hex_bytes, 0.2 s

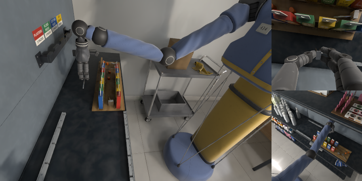R -249 457 663, -3 100 0, 22 0 -98, 10, tips 0 -12 177, 15 21 179, -15 21 179. Base. Camera 583, 9 63 77, 99 -14 0

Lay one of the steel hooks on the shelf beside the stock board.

8098049F17E9852802FFF800800800800800800800800800800800800
